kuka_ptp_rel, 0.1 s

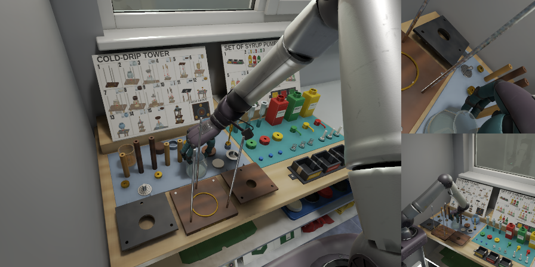R joints 25 56 15 90 38 47 -139, 545 0 876, 14 3 -99, -2 100 3, 41, tips 15 18 124, 24 74 125, 6 75 125, -10 40 64, -21 39 57. Torso joints 748. Base. Camera 93 226 1383, 69 -36 -63, -41 -91 6

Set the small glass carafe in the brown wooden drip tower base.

PTP_REL {A1 -0.01, A2 -1.21, A3 -0.01, A4 0.34, A5 -0.13, A6 0.65, A7 0.68}
GRIP(26.2)
SET_ring({ring_x 0.0, ring_y -0.1, ring_z -1.0})
